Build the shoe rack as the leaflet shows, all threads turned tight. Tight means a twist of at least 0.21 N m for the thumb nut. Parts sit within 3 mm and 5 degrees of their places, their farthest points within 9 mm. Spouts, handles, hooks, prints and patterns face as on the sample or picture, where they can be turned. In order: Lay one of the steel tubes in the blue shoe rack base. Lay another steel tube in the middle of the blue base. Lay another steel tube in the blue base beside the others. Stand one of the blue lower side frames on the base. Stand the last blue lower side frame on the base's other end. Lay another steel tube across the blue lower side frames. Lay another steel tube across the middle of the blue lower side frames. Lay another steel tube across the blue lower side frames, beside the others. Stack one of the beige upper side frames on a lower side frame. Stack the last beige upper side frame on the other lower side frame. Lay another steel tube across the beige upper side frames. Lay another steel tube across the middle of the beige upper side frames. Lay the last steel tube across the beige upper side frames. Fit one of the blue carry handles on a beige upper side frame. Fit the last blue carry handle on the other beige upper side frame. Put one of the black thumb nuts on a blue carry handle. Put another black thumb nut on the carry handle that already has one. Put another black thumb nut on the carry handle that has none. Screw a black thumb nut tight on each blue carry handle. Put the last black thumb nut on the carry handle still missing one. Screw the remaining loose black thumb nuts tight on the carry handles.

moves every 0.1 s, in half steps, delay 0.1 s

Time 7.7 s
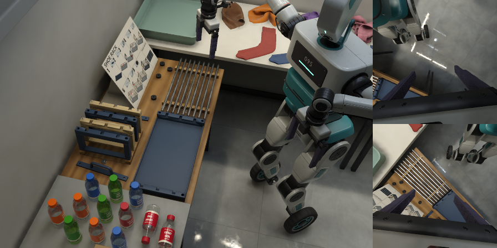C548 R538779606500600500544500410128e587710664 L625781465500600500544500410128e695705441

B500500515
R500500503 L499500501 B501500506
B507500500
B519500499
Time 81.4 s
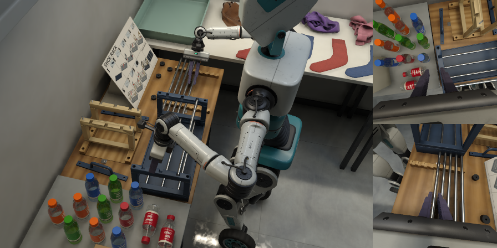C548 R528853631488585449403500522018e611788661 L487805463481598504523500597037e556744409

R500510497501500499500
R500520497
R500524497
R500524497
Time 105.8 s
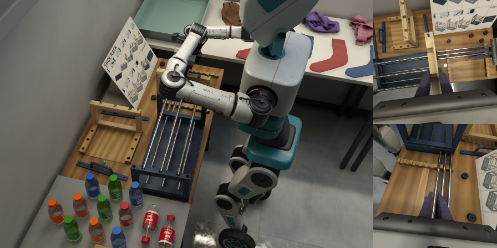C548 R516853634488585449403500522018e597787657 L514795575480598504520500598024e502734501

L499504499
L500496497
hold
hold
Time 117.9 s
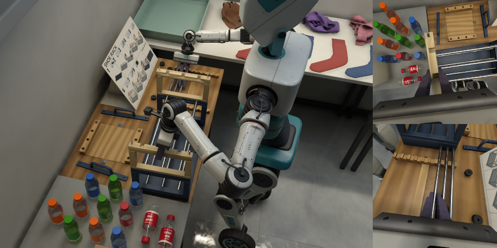C548 R515860634488585449402500522012e596790655 L493794469480598504519500598024e552747410

L500498500
L500496500
hold
hold
L500498500
L500502500500500500513
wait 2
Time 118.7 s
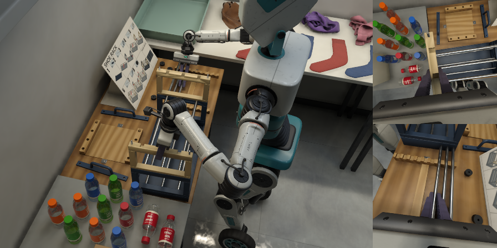C548 R515860634488585449403500522012e596790655 L493794469480598504519500598023e552747410

hold
hold
hold
L500498500
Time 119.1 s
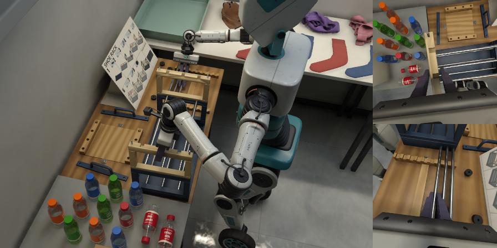C548 R515860634488585449403500522012e596790655 L493795469480598504519500598037e552747410

L500482500
L501464501500500500495
L497442508497500500500
L490432519494502500500
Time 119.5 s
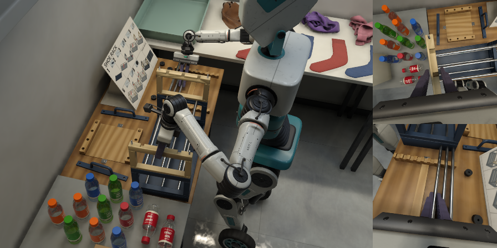C548 R515860633488585449403500522012e596790655 L492785470480598503520501598037e549746411

L476456551492502500500
L461490580487502498500e399470558
L446524578485504498500e403474565
L436546560486504499500e421484565
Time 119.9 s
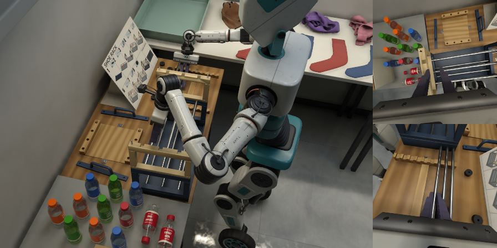C548 R515860634488585449403500523012e596789655 L483785485482598494522510597032e529740423

L430568539489504499500
L425576524487504501500
L424580517487504501500
L424580517489502499500
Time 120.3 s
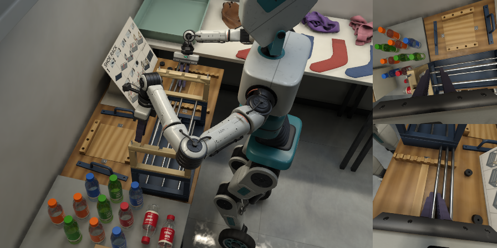C548 R515860634488585449403500522012e596790655 L469799491483597486524518595032e517742435

L425580516489502499500
L425580516489504502500
L425580516489504502500
L424580514487504501500
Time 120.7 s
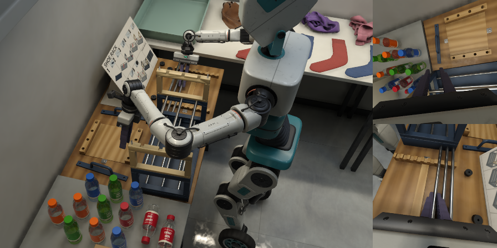C548 R515860634488585449403500522012e596790655 L452816494483596477526527593032e507747449

L423580515487504501500
L425580516489504502500
L427578514489504502500
L431574513489504502500
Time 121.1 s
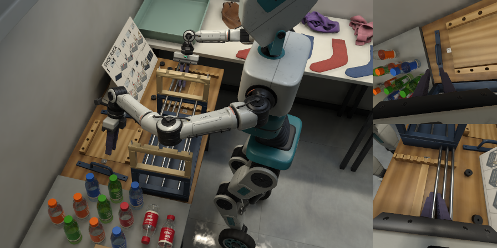C548 R515860634488585449403500522012e596790655 L434834499483593467529536589032e501755469

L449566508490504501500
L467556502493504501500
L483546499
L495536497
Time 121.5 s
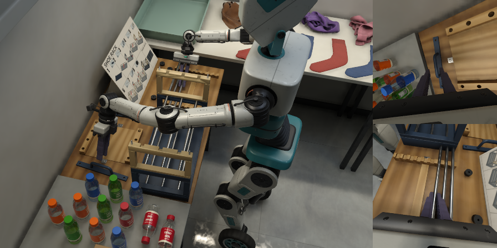C548 R515860634488585449403500522012e596790655 L429844500483592464530540586032e501762485

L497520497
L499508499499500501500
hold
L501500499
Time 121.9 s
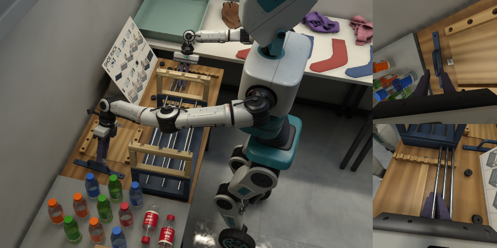C548 R515860634488585449403500522012e596790655 L428847500482591463530541586032e501764486

hold
hold
L491500505503502503500
L484500512504504507500
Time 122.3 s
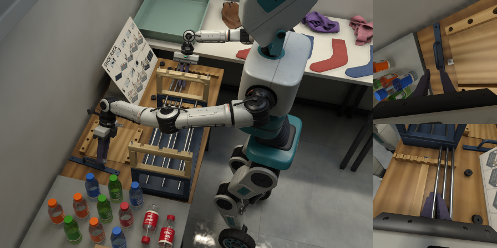C548 R515860634488585449403500522012e596790655 L428847500481591464530541586032e501764486

L476500516505506512500
L469500519506506513500
L468500521508506515500
L472500520506508513500
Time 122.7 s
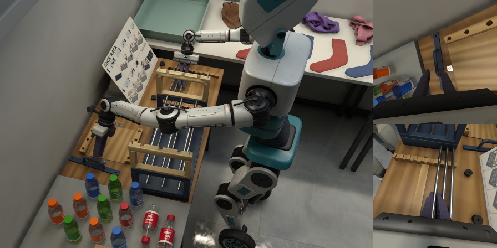C548 R515860634488585449403500522012e596790655 L422847504471591469530539587032e501764486

L478500514505506512500
L482500510504504507500
L490500506503502503500
hold
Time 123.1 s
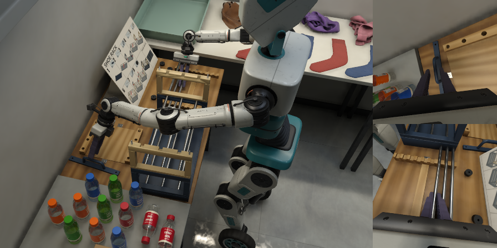C548 R515860634488585449403500522012e596790655 L418847507465590473531539587032e501764485

hold
hold
L499508496
L499516493499500501500
L499522493
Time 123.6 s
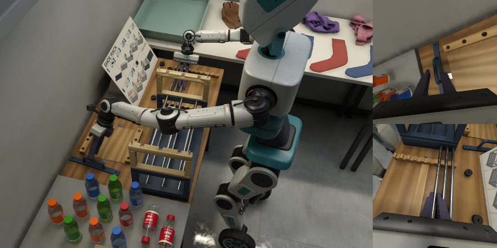C548 R515860634488585449403500522012e596790655 L418849506465589472531539587032e501765486

L498522491
L496522490
L495522491
L496522493
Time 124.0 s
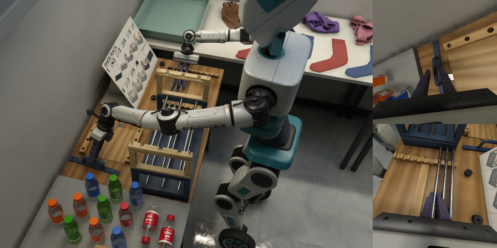C548 R515860634488585449403500522012e596790655 L417853504465589472531539587032e502768488

L499520493
hold
hold
L500500500501500501468
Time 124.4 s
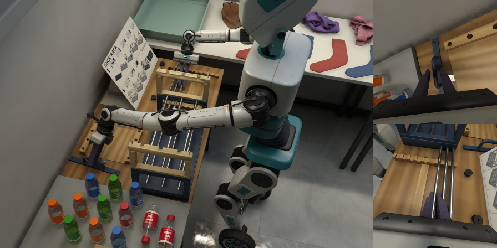C548 R515860634488585449403500522012e596790655 L417856503465589472531539587032e503769489

hold
hold
hold
hold
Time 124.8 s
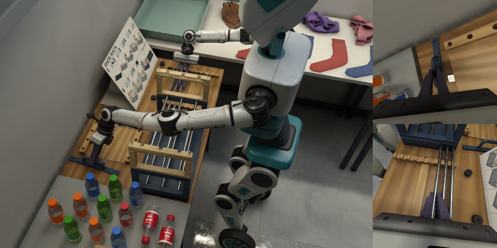C548 R515860634488585449403500522012e596790655 L417856503464589473530539587012e503769488

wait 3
R500484500 L500482500
R500464500 L500464500
R499444501 L501444499
R500430500 L504432499
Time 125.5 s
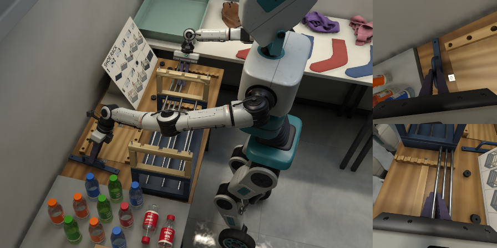C548 R515855633488585449403500523012e597787657 L417851503464589473530539587012e501765483

R501410501 L507412502
R507398505 L511396501
R516392512 L513390499
R523392517 L511390501e497442476
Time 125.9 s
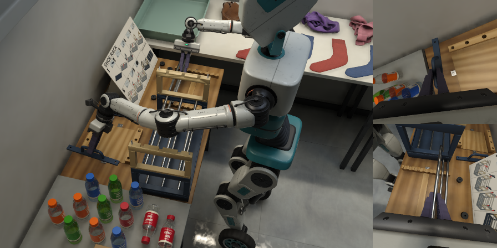C548 R517832635488586450403500523012e600780663 L419828503464589473531539587012e500754474

R526394520500498500500e509478513 L513390502e499440484
R526396520e510464518 L513390502
R526396520 L513390502
R527394519 L513390502
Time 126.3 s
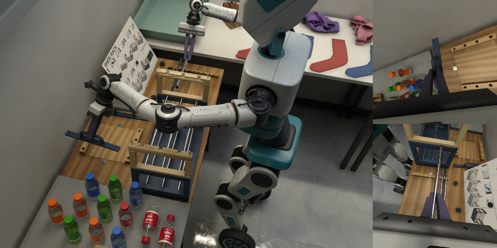C548 R522812639488586450403499522012e603772667 L421806503464589473531539587012e501742470

R524394506e502454514 L511392501
R520394490e499446514 L511398501
R515402463500498500500e494444511 L508416500
R511416440e486456505 L506436500
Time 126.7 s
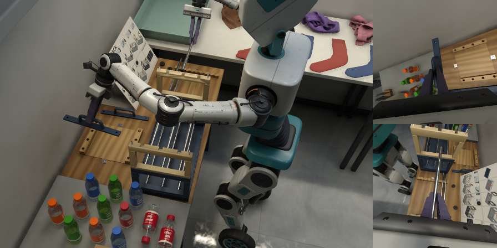C548 R527788639488586450403499522012e603761670 L424784504464589473531539587012e502732470

R503436417 L504454502
R498458402499498499500 L504468502
R496478394
R493492391 L499496499
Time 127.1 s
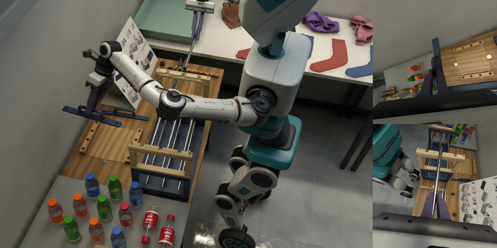C548 R527776620489586450402500521012e596757668 L425774504464589473531539587012e502729471

R492500389
R492502389 L500500500
R492500389500500500500
R493500391
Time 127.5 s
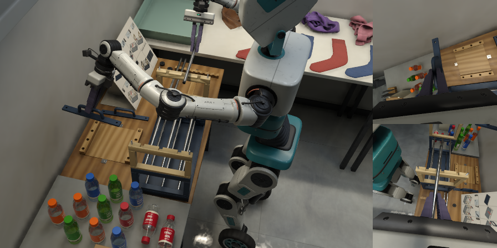C548 R526776595489586450402500521012e584758663 L425774504464589472531539587012e502729472

R493500391
R493500391499498501500
R492500389
R492500389
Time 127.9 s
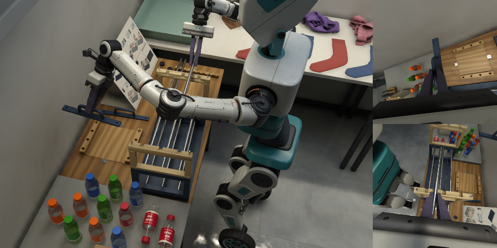C548 R524776571490586451402500520012e570757653 L425774504464589472530539587012e502729472

R493500391500500500500
R493500391
R493500391
R493500391
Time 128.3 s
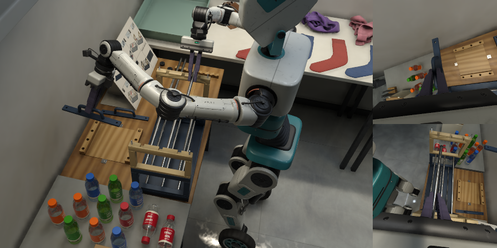C548 R523776546490587451402500520012e556753637 L425774504464589472531539587012e502729472

R492500392
R492502398
R496508418500498500500
R496514442
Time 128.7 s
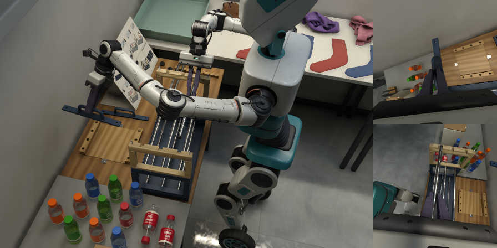C548 R522777523490587451402500520012e548750620 L425774504464589473531539587012e502729472

R496520471499500501500
R498524491
R500516500
hold
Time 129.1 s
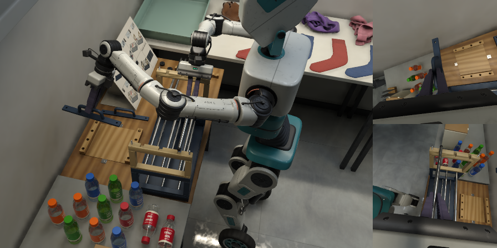C548 R521782518490587451402500520012e547752618 L425774504464589473531539587012e502729472

hold
R501510501
R503520500
R503522500
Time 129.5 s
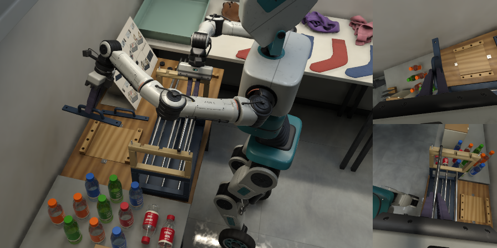C548 R521783518490587451402500520012e547753618 L425774504464589473531539587012e502729471

R500518500
R497512497
R499510496497500500500
R500512497496500501500
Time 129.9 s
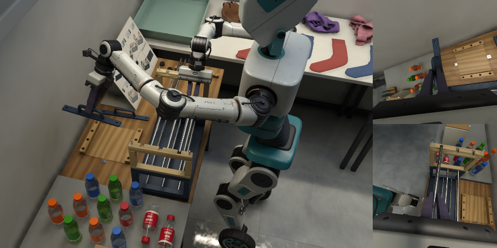C548 R521787517490587451402500520012e548755618 L425774504464589473531539587012e502729471

R500512500496500501500
R500508500
hold
hold
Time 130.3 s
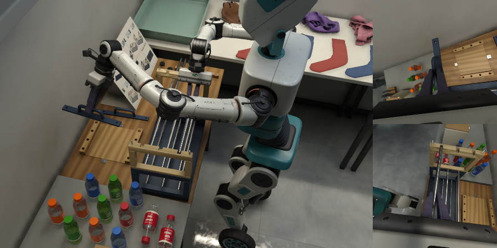C548 R521789517490585448402500519012e548757620 L425774504464589473531539587012e502729471

R500502500500500500510
R500502500500500500506
hold
hold
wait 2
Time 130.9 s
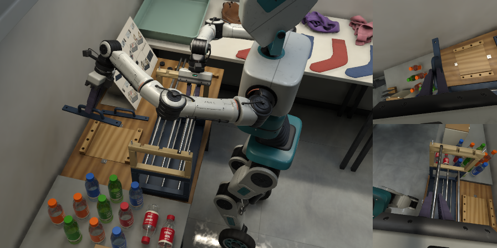C548 R521789517490585448402500519018e548757620 L425774504464589473531539587012e502729471

R501496499
R501482499
R500468506
R497460530
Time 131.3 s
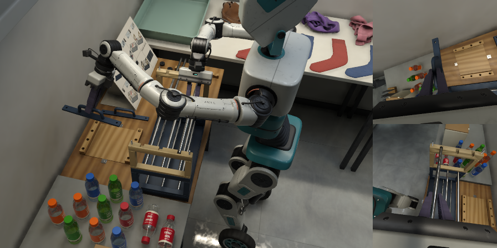C548 R521786517490585449402500519018e548755619 L425774504464589473531539587012e502729471

R494458556
R491468583
R489478599
R490482606
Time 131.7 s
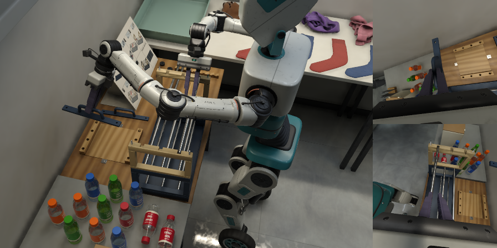C548 R520778534490585448402500519018e553754631 L425774504464589473531539587012e502729471

R490482606501502499500
R490482606
R490486606
R488492607
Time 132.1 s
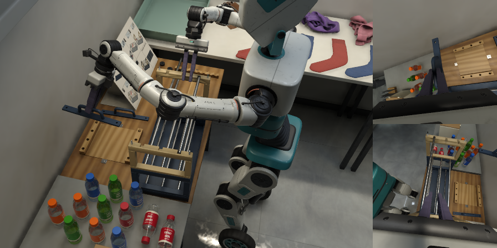C548 R517774560489585448402500520018e562754646 L425774504464589473531539587012e502729471

R487500605
R489522601
R490546594
R490566582
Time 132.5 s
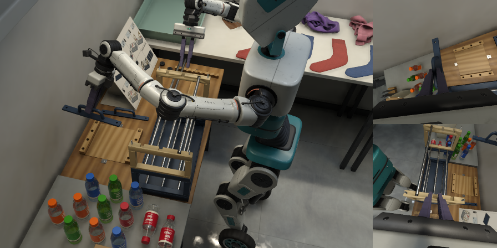C548 R515781582489585448402500520018e573758656 L425774504464589473531539587012e502729471

R492578572
R493582568
R492584569503502500500
R492584569
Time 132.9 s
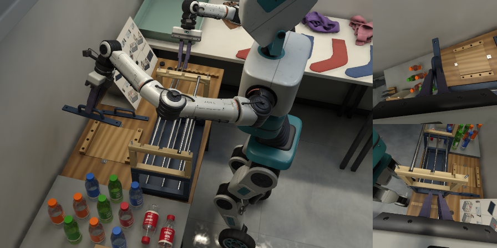C548 R513797595489585449402500521018e583766661 L425774504464589473531539587012e502729471

R495584569500502500500
R493582568
R492582569
R492584569
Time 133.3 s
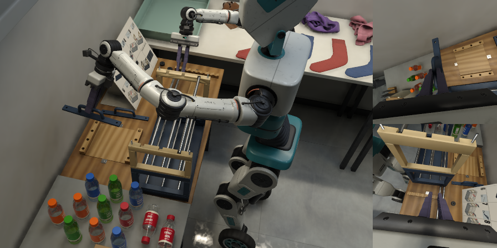C548 R511817612489585448402500521018e591772662 L425774504464589473531539587012e502729471

R493584568
R493582568
R492582569503502500500
R493582568
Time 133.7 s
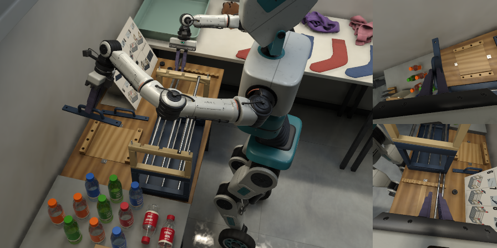C548 R510836627489585449402500522018e592776661 L425774504464589473531539587012e502729471

R494578562
R495566545
R497554527
R498540510
